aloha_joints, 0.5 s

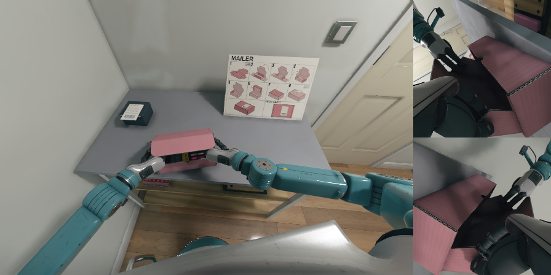R joints 30 48 -67 122 -34 -32 -2, 470 -106 123, 96 -5 -27, 5 100 0, 0, tips 15 40 123, 21 53 124, 4 54 124. L joints 5 34 -34 121 9 -22 -62, 474 113 123, 96 2 -27, -2 100 0, 0, tips 15 -39 123, 21 -52 124, 4 -54 124. Torso joints 331. Base. Camera 134 -14 580, 61 -12 -78, -19 -98 0
[0.093, 0.600, -0.589, 2.120, 0.164, -0.386, -1.076, 0.00, 0.015, -0.039, 0.123, 0.021, -0.052, 0.124, 0.004, -0.054, 0.124, 0.519, 0.842, -1.169, 2.137, -0.585, -0.567, -0.042, 0.00, 0.015, 0.040, 0.123, 0.021, 0.053, 0.124, 0.004, 0.054, 0.124, 0.331, 0.000, 0.000, 0.000]

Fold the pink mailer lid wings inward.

[0.062, 0.587, -0.585, 2.097, 0.128, -0.328, -1.088, 0.00, 0.018, -0.051, 0.119, 0.020, -0.044, 0.122, 0.004, -0.052, 0.123, 0.466, 0.828, -1.145, 2.113, -0.678, -0.544, -0.014, 0.00, 0.017, 0.050, 0.119, 0.020, 0.046, 0.122, 0.004, 0.051, 0.123, 0.331, 0.000, 0.000, 0.000]
